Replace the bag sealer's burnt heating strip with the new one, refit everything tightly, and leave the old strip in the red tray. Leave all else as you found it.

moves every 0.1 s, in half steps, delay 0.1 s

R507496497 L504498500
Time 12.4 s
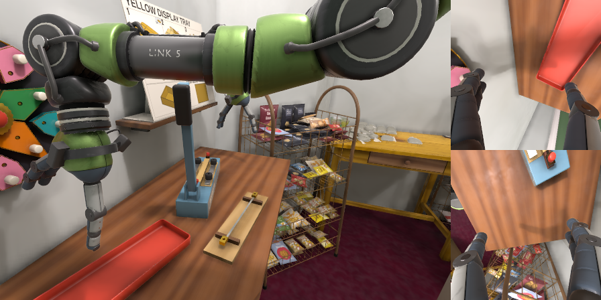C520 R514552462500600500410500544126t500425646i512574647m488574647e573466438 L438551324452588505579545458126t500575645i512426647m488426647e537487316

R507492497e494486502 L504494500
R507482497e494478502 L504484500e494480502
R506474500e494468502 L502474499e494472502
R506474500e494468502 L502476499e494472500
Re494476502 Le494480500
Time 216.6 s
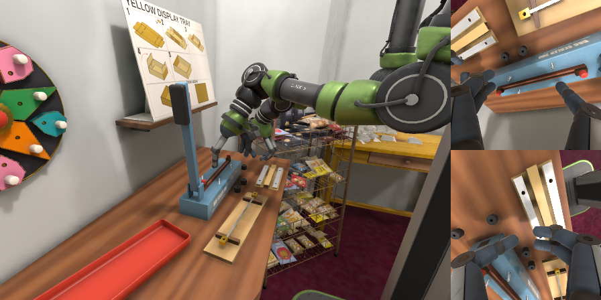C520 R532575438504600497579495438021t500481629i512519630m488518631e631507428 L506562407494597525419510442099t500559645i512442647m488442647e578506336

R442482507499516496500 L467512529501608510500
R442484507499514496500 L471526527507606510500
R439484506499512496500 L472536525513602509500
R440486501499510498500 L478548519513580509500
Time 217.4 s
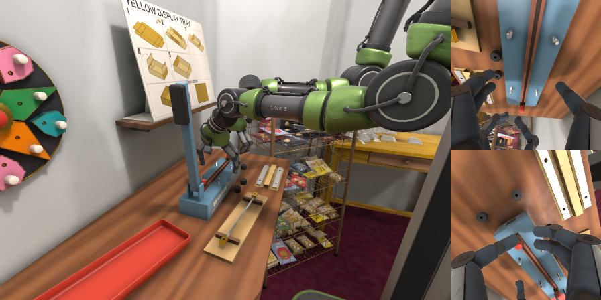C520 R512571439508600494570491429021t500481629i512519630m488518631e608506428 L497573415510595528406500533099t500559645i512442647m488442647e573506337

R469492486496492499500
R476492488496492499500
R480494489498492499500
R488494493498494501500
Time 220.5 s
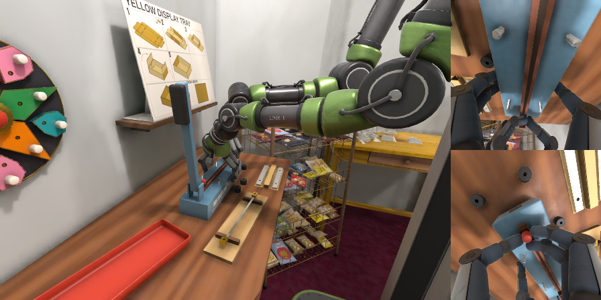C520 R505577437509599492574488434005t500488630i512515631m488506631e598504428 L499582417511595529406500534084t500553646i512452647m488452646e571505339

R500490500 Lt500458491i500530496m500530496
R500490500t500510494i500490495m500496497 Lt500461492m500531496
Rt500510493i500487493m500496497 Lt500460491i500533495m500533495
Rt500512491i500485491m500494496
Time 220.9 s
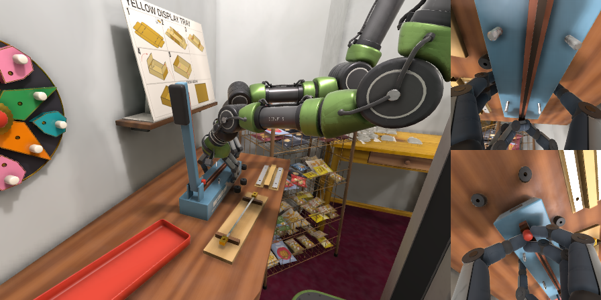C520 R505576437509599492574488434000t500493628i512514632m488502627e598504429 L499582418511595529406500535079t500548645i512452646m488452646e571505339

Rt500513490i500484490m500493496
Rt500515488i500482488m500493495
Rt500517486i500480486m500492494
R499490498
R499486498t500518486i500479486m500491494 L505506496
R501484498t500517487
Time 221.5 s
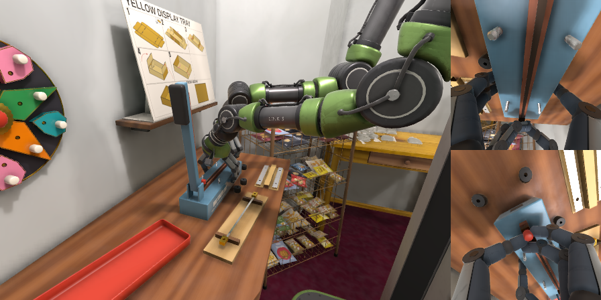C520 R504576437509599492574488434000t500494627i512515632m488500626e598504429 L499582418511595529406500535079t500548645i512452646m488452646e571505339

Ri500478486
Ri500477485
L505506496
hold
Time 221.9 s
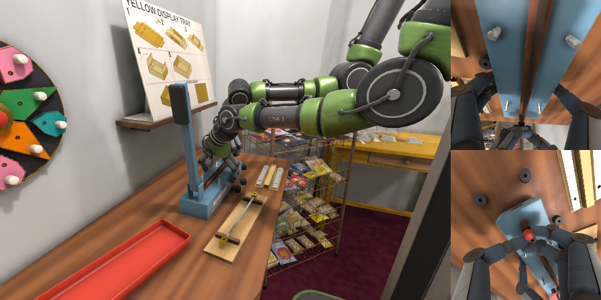C520 R504574437509599492574488434000t500494627i512515632m488499626e598504429 L499582418511595529406500535079t500548645i512452646m488452646e570505339

hold
Rt500513492i500480487m500494497
Rt500509495i500483488m500497498
Rt500506498i500485491m500499500
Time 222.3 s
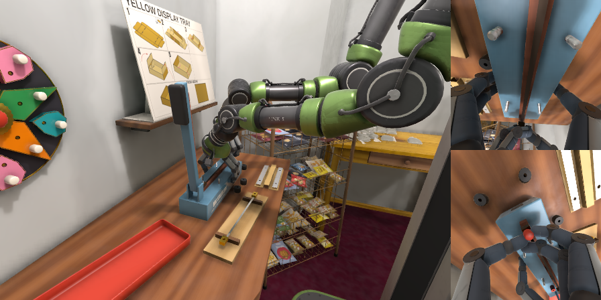C520 R505574437509599492574488434000t500494627i512515632m488499627e598504429 L499582417511595529406500535079t500548645i512452646m488452646e571505339

Rt500505499i500487491m500501500
Rt500504499i500488492m500501500
Rt500504499i500489493m500501500
Rt500503499i500490494
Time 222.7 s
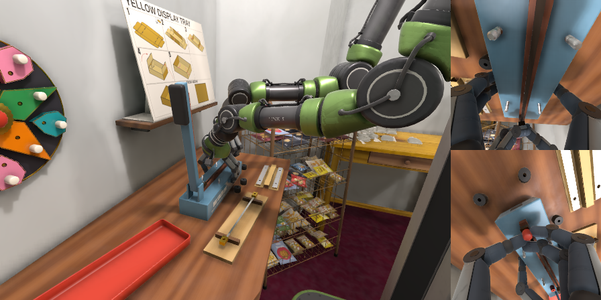C520 R505574437509599492574488434000t500493629i512514631m488501628e598504429 L499582417511595529406500535079t500548645i512452646m488452646e570505339

Rm500501500
hold
Rt500502499
R500500500i500491495
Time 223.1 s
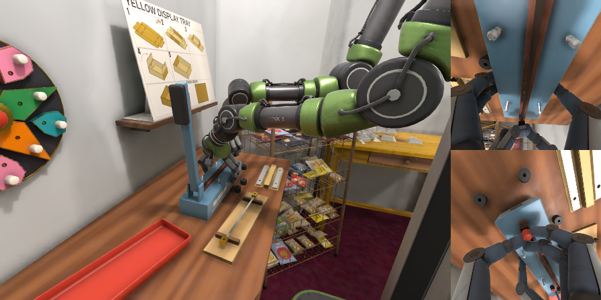C520 R505574437509599492574488434000t500493630i512514631m488502628e598504428 L499582417511595529406500535079t500548645i512452646m488452646e570505339

R502504499
R502506499
R502510499
R502510499
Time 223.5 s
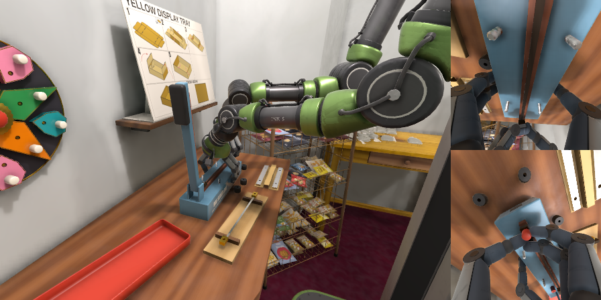C520 R505575437509599492574488434000t500492630i512514631m488502628e598504428 L499582417511595529406500534079t500548645i512452646m488452646e570505339

R502510499
R502500499 L502498499
Ri500492496m500501501
hold
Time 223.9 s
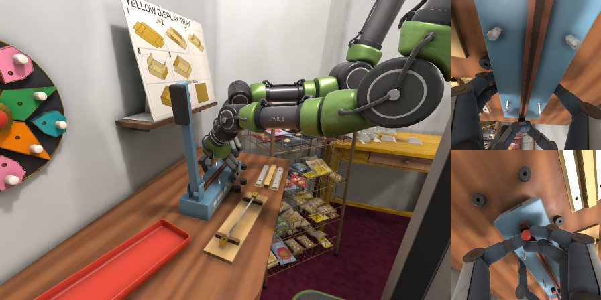C520 R504576436509599492574488434000t500492630i512514631m488502628e598504428 L499582417511595529406500534079t500548645i512452646m488452646e570505339

hold
L502500499
hold
Lt500462492i500531496m500532496
Rt500501499i500496498 L502494499t500481498i500515499m500516499
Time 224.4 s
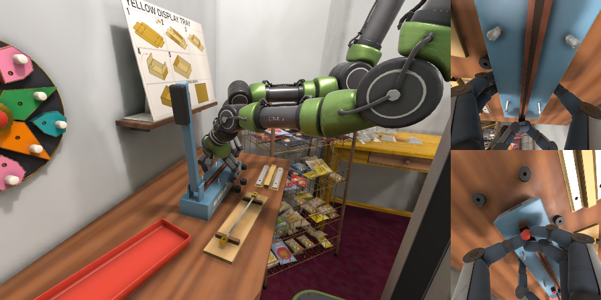C520 R504576437509599492574488434000t500492630i512514631m488503629e598504428 L499582417511595529406500534079t500548645i512452646m488452646e571505339

Rt500499500i500501500 L501484502t500501500i500500501m500500501
Rt500498500i500502500m500502500 L501482502t500502500i500498500m500498500
Rt500497500i500503500m500503500 L499482502t500502500i500497500m500497500
R504498499503500503500t500496500i500503500m500505500 Lt500503500i500497500m500497500
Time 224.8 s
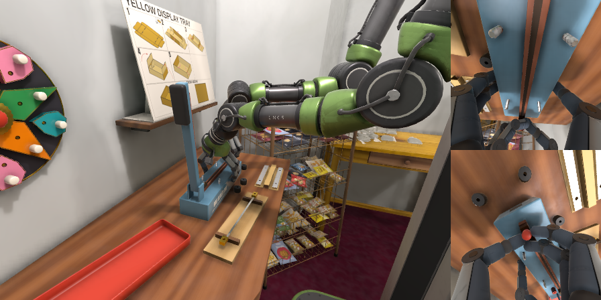C520 R504576437509599492574488434002t500491630i512516631m488504629e598504428 L498581418511595529406500534084t500550645i512449647m488449647e571505339

R504498499507500508500t500489500i500508500m500512501 Lt500508500i500493500m500493500
R504496499510500512500i500506500m500513501 L501494498t500508501i500491500m500491500
R504496499510500512500i500503500 L501488496i500495500m500495500
R504496499509500510500t500498500i500498500m500506501 L500476492
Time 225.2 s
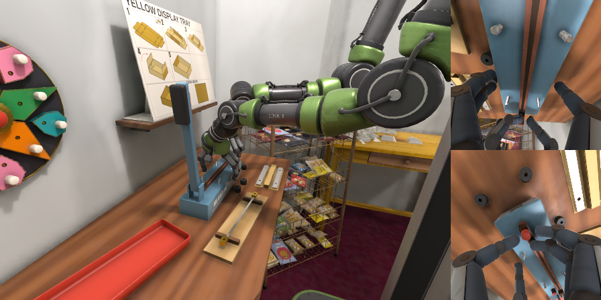C520 R505575437505600496575494434020t500481630i512522631m488515630e600504428 L498579418511595529406500534099t500558645i512442647m488442647e571505339

L499466488
L497468490
L500480492
hold
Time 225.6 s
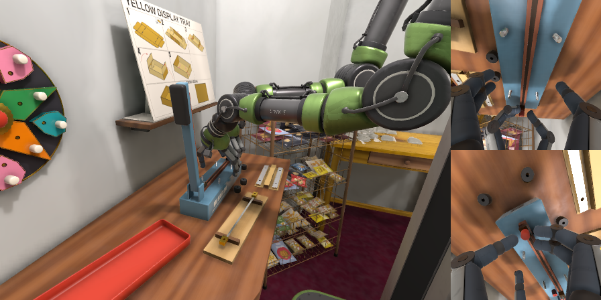C520 R505575437501600499575498434022t500480630i512519631m488518630e603505428 L498575416510595529406500534100t500559646i512442647m488442647e572505337

hold
L502498499
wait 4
R504498499
hold
hold
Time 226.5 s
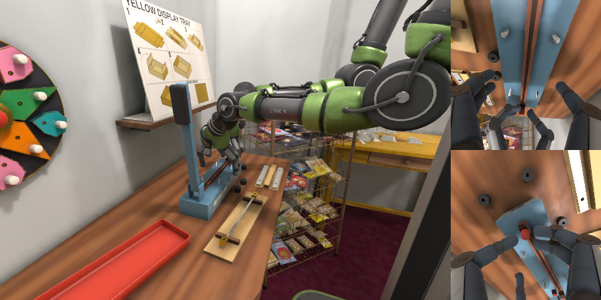C520 R505575437501600499575498434022t500480630i512519631m488519630e603505428 L498574416511595529406500534100t500559646i512442647m488442647e572505337

hold
R501498502t500505500i500495500m500495500
hold
Rt500505500i500495500
Rt500505500i500495500m500495500
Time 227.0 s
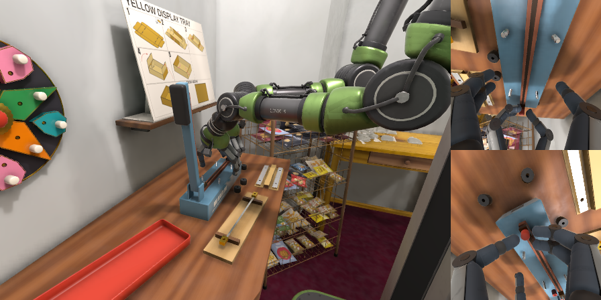C520 R505575437501600499575498434015t500483630i512516631m488516630e603505428 L498574416511595529406500534100t500559646i512442647m488442647e572505337

R502500499t500505500i500495500m500495500
Rt500505500i500495500m500495500
Rt500500499i500500499m500495500
Rt500499499i500500499m500495500
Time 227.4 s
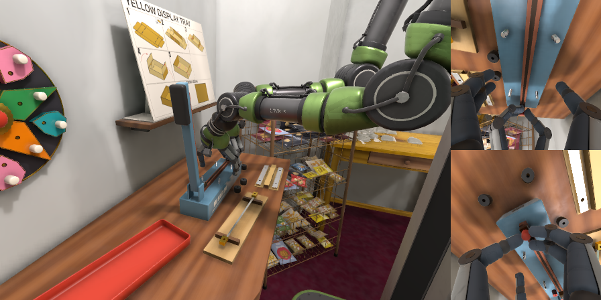C520 R505575437501600499575498434006t500488630i512512631m488510630e603505428 L498574416511595529406500534100t500559646i512442647m488442647e572505337

R502498499m500495500
R502494499t500503499i500497499m500500499
R502490499t500506498i500496499m500500499
R502486499
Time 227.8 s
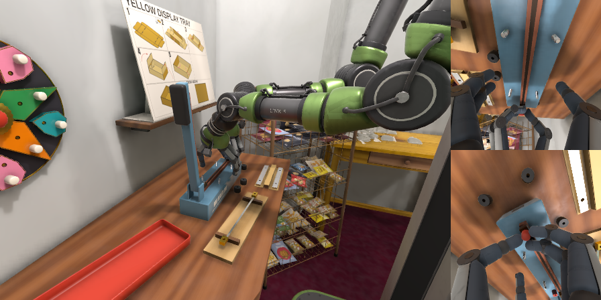C520 R505575437501600499575498434005t500487629i512513631m488506630e603505428 L498574416511595529406500534100t500559646i512442647m488442647e572505337

R502484499i500496498m500500499
R502484499i500494497m500499499
R502488499
hold
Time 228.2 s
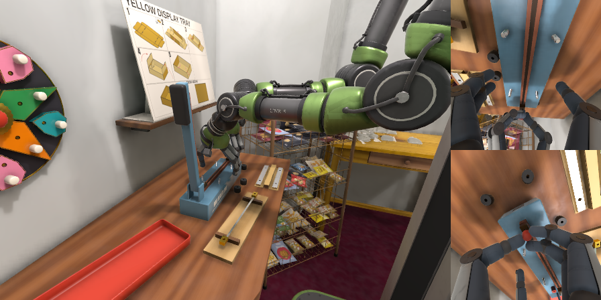C520 R505573437501600499575498434002t500490629i512513631m488506629e603505428 L498574416511595529406500534100t500559646i512442647m488442647e572505337

hold
hold
R502494499t500504498m500499500 L502470499
R502490501i500493497 L504442499500498500500
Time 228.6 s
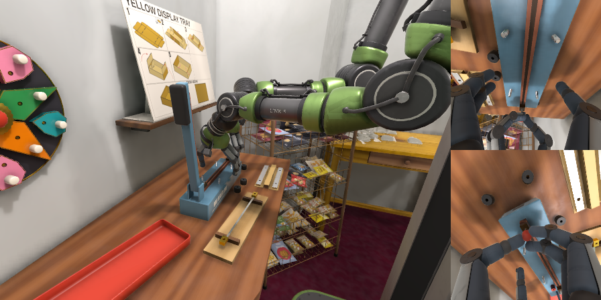C520 R505572437501600499575498434002t500490629i512512631m488506629e603505428 L498574416511595529406500534100t500559646i512442647m488442647e572505337

R505480515498498501500 L502424499
R508476533 L502428499500500500500
R512488567498496501500 L502450499500502500500
R513512599 L502474499
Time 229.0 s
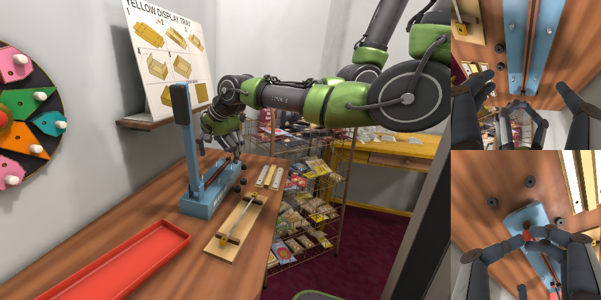C520 R506569440501600498575498434001t500490629i512512631m488505629e604505428 L498562416510595529406500534100t500559646i512442647m488442647e573506336

R511542616
R508566619
R506580611502502499500
R505582601502504501500
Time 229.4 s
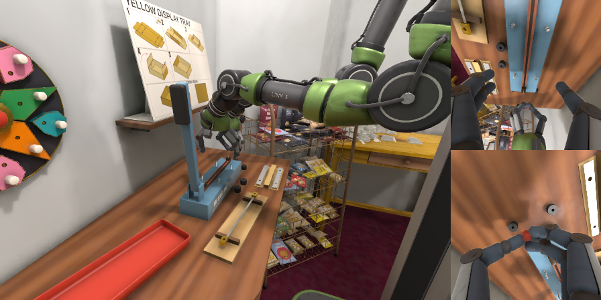C520 R507577460502600497576497435001t500490629i512512631m488505629e604505432 L498561416511595529406500534100t500559646i512442647m488442647e573506336

R505576567 L502498499
R504566536502502501500 L502498499
R503542512
R502520501
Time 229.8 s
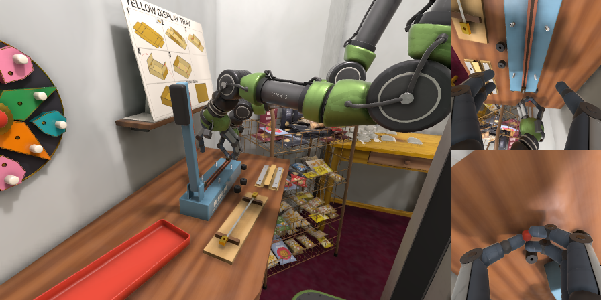C520 R507590471501600498575498434001t500490629i512512631m488505629e598503436 L498561416511595529406500534100t500559646i512442647m488442647e573506336

hold
hold
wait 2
Rt500503499i500493496
L499498498
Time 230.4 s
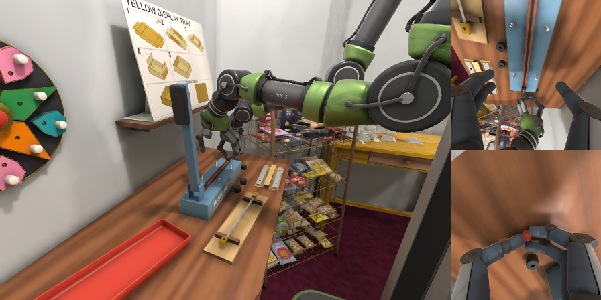C520 R507591471501600499575498434001t500490629i512512631m488505629e597503436 L498561416511595529406500534100t500559646i512442647m488442647e573506336

hold
hold
hold
hold
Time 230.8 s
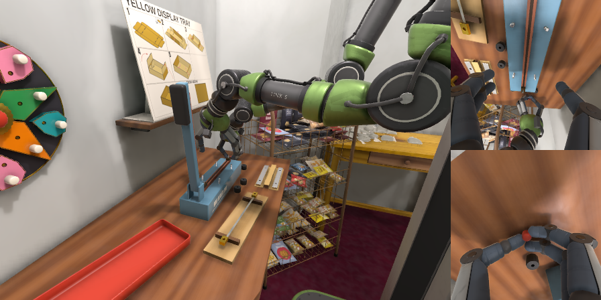C520 R507591471501600499575498434001t500490629i512512631m488505629e597503436 L497560416511595529406500534100t500559646i512442647m488442647e573506336

R502502499
R502506499
R502508499
R502508499
R501508498
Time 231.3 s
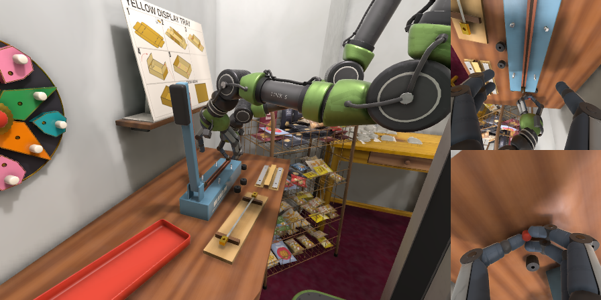C520 R508592471501600499575498434001t500490629i512512631m488505629e597503437 L497560416511595529406500534100t500559646i512442647m488442647e573506336

R502498499
hold
hold
hold
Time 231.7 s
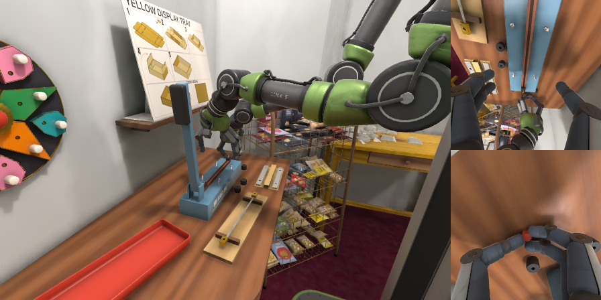C520 R507593471501600499575498434001t500490629i512512631m488505629e596503437 L498560416511595529406500534100t500559646i512442647m488442647e573506336

hold
R501498498
Ri500494497
Rt500501500i500498499
Rt500499500i500501500m500501500
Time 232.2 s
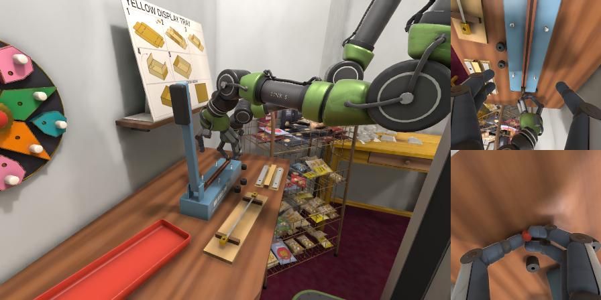C520 R507593471501600499575498434001t500490629i512512631m488505629e596503437 L497560416511595529406500534100t500559646i512442647m488442647e573506336

Rt500498500i500502500m500502500
Rt500496500i500503500m500504500
Rt500495500i500504500m500505500
Rt500490500i500508499m500512501
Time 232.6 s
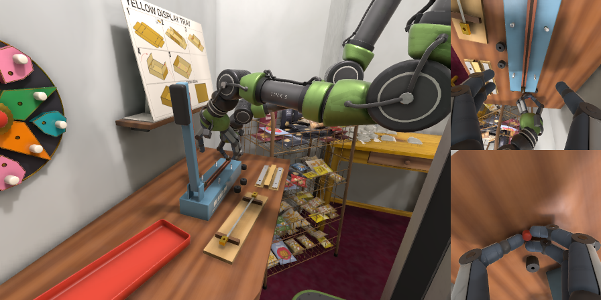C520 R507593471501600499575498434005t500488629i512515631m488506629e596503437 L497561416511595529406500534100t500559646i512442647m488442647e573506336

Rt500490500i500505499
Rt500491500i500502500
Ri500499500m500504501
hold
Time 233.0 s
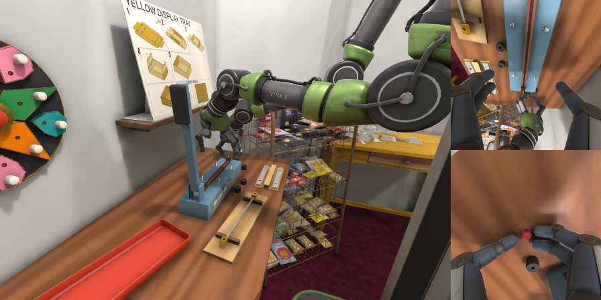C520 R507593471501600499575498434023t500478629i512520630m488517630e596503437 L497560416511595529406500534100t500559646i512442647m488442647e573506336

hold
Rt500500501
R502494499
R502488499t500502501
R502480499
R502474499t500503500
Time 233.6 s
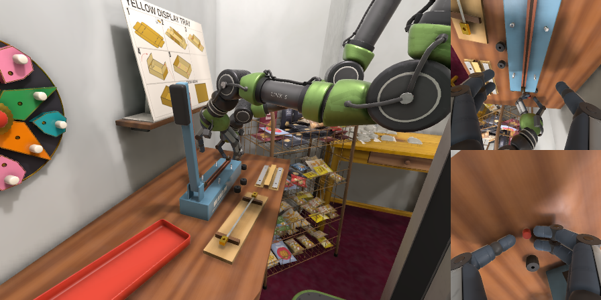C520 R507592471501600499575498434025t500477630i512519631m488518630e597503437 L497561416511595529406500534100t500559646i512442647m488442647e573506336

R501464498
R501454498
R501448498
R502450499
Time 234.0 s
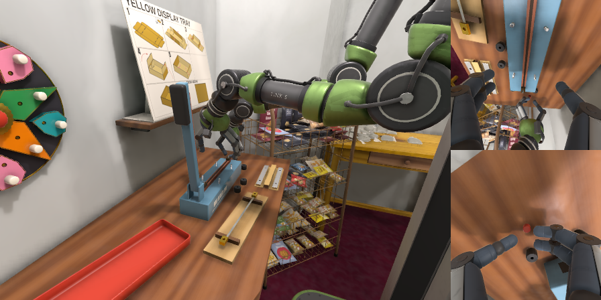C520 R507586471501600499575498434022t500479630i512519631m488518630e599504436 L497560416511595529406500534100t500559646i512442647m488442647e573506336

R502464499
R502480499
hold
hold
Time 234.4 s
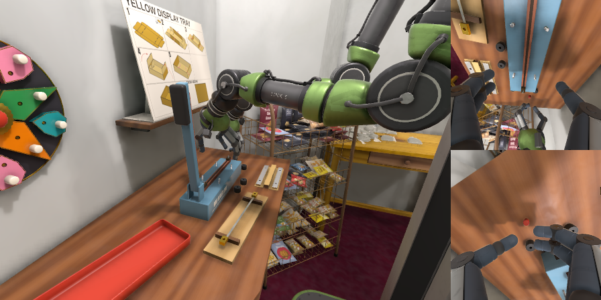C520 R508580471501600499575498434022t500479630i512519631m488518630e601504435 L497560416511595529406500534100t500559646i512442647m488442647e573506336

hold
Rt500499502i500501502m500502502
Rt500488510i500512510m500512510
Rt500468517i500531517m500532517
Rt500455514i500547514m500547514
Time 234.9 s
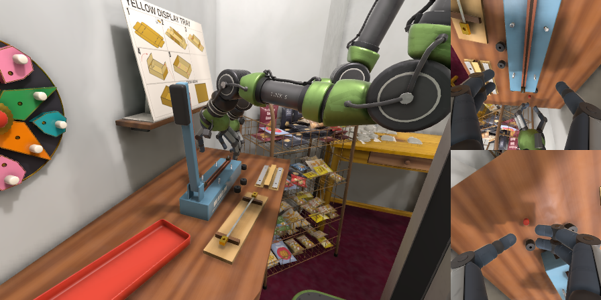C520 R507580471501600499575498434034t500473636i512525637m488525636e601504435 L497560416511595529406500534100t500559646i512442647m488442647e573506336

Rt500461507i500543506m500543506
hold
Rt500487498m500512498
Ri500504499
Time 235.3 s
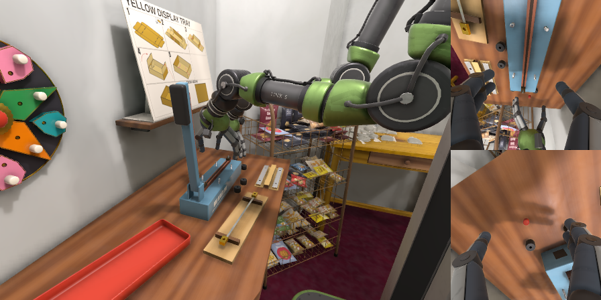C520 R507580471501600499575498434125t500430647i512572647m488571647e601504435 L497561416511595529406500534100t500559646i512442647m488442647e573506336

hold
R499494498500508500500t500507500i500493500m500492500 L507496488498498501500
R496486495498526501500t500512500i500488500m500488500 L519488465492496502500
R489474493499548502500t500511500i500489500m500488500 L536480433483494505500
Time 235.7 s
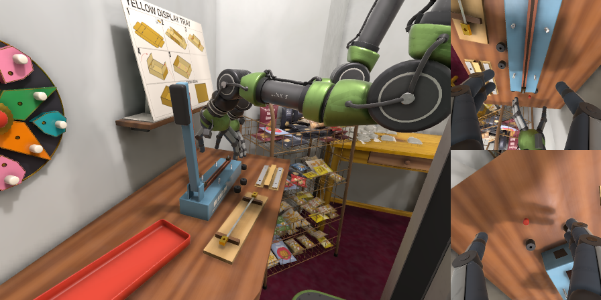C520 R507580471501600499573498432124t500429646i512570647m488569647e601504435 L498560415510595528406500534100t500559646i512442647m488442647e573506336

R484464488497572505500t500510499i500490499m500489499 L554472401475490507500
R480456483496588507500t500511500i500490500m500489500 L564466379469488509500
R477456478495598510500t500511500i500489500m500488500 L570464369467486510500
R476456474494602514500t500511500i500488500m500487500 L566466376469486507500
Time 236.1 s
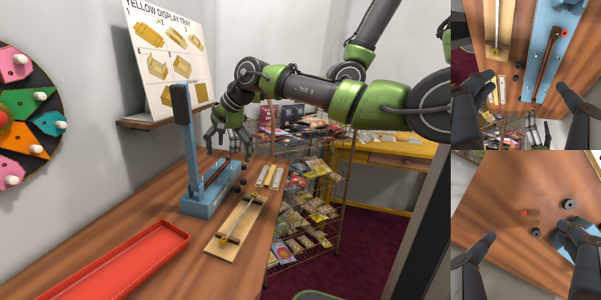C520 R505574469497600496539498408095t500443646i512556647m488555646e597503435 L506556398505599515404500528100t500559646i512442647m488442647e583507328

R475460472492604517500t500511500i500489500m500488500 L553472399473488506500
R474462468491604519500t500511500i500489500m500488500 L538480430481492506500
R475464464489602520500t500511500i500488500m500488500 L520488463
R474466460485602521500t500511500i500488500m500488500
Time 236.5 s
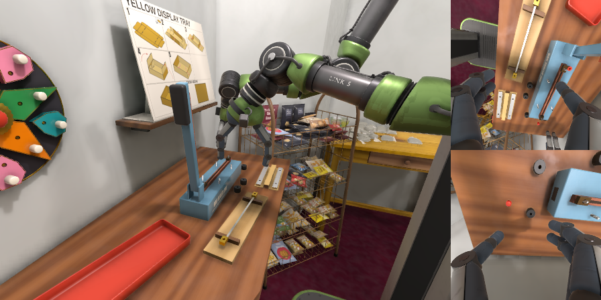C520 R500567464485599497480494402069t500456646i512543647m488540647e590501434 L515551382500600501402500522100t500559646i512442647m488442647e593507318

R476470453483602520500t500512500i500488500m500488500
R476472449478600519500t500512500i500488500m500488500
R480476441477600519500t500512500i500488500m500488500
R481478437472600519500t500513500i500487500m500489500
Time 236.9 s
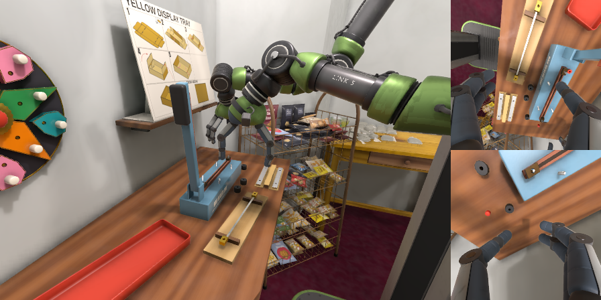C520 R495562455472596500430479432041t500470646i512529647m488527647e585499433 L515551381500600500402500522100t500559646i512442647m488442647e594507317

R484480432469600515500t500504499i500497499m500497499
R483482428467598514500t500515495i500488497m500489497
R484486425465598510500t500503500i500498500m500499500
R486492425465598508500t500514495i500489497m500490497 L502500499
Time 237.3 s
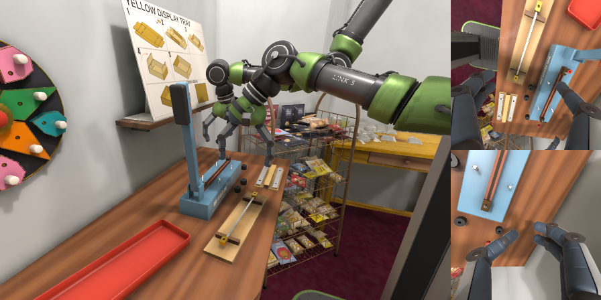C520 R491559444463593503408464486018t500482644i512518646m488517645e582497432 L515551381500600500402500522100t500559646i512442647m488442647e594507317

R488496424464598506500t500497502i500500501m500501501
R490500426464598504500t500506498i500494499m500495499
R491502428463600501500t500494503i500503502m500504502
R492506431462600499500
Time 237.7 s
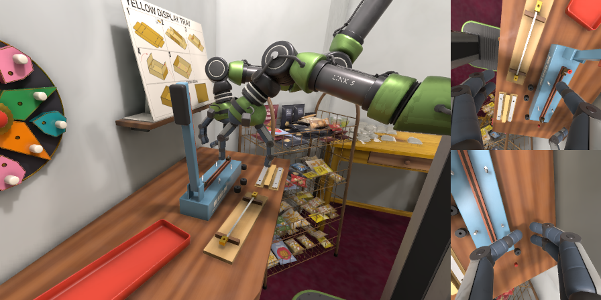C520 R489559431462592506419464546010t500486643i512514645m488513645e582497431 L515551381500600500402500522100t500559646i512442647m488442647e594507317

R493510433464600498500
R493514435465600496500t500498501
R493516435467600495500
R494520437469600493500
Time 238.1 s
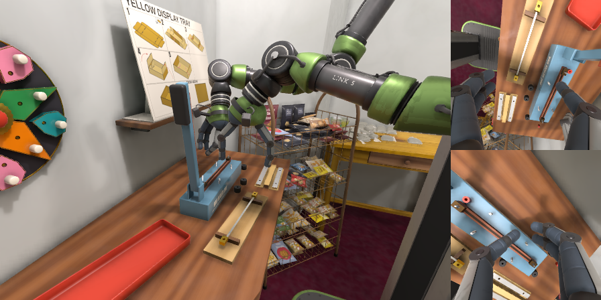C520 R487560419468595508460479589018t500482646i512517647m488517646e584498429 L515551381500600500402500522100t500559646i512442647m488442647e594507317

R493522435470600490500
R490524430472598483500
R486528419476594476500
R481530416479578471500
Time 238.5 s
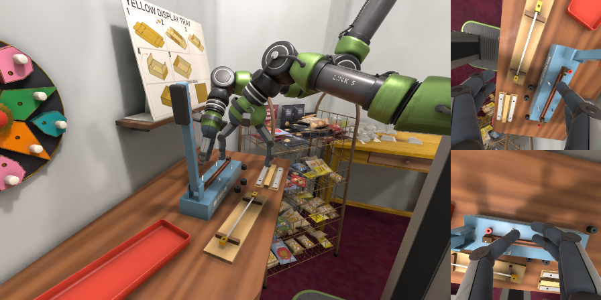C520 R485565408481598507516496599018t500482646i512517647m488517646e585499427 L515551381500600500402500522100t500559646i512442647m488442647e594507317

R479526421483548470500
R482518439486520475500
R489508464
hold
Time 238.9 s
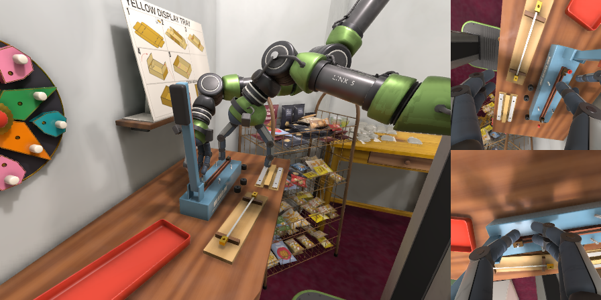C520 R482569395499600501542500591018t500482646i512517647m488517646e575493422 L515551381500600500402500522100t500559646i512442647m488442647e594507317

hold
hold
hold
R502498501
